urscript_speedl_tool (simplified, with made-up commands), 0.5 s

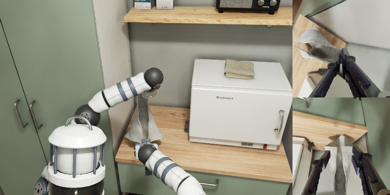R -35 787 848, -6 62 79, -100 0 -8, 55. L -44 616 1002, -22 71 67, -22 -71 67, 3. Camera 1798, -2 53 85, 100 4 0

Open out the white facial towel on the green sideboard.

right: speedl(in_tool([0.000, 0.000, 0.000, 0.00, 0.00, 0.00]), a=5)
right: rq_move(139)
left: speedl(in_tool([0.000, 0.000, 0.000, 0.00, 0.00, 0.00]), a=5)
left: rq_move(243)
